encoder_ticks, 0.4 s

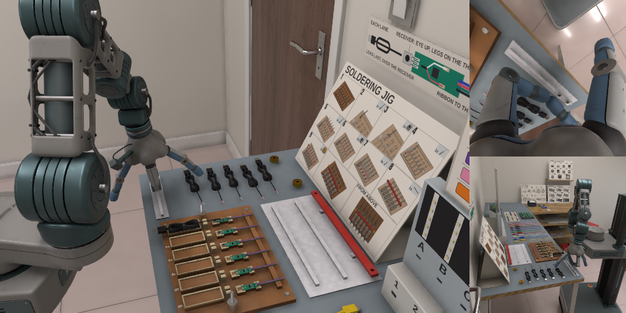R joints 14 -96 19 126 9 32 -25, 314 278 827, 14 3 -99, -20 98 1, 0, tips 0 -9 127, 110 0 149, 0 9 127, -109 0 149. Torso joints 552. Base. Camera 454 -601 1459, 5 84 -53, 100 -7 -2
2206,961,2267,3478,2148,2408,1765,0,0,-9,127,110,0,149,0,9,127,-109,0,149,552,0,0,2048

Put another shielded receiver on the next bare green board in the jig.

2306,1027,2188,3525,2106,2441,1620,0,0,-4,123,103,0,153,0,1,121,-102,0,153,552,0,0,2048
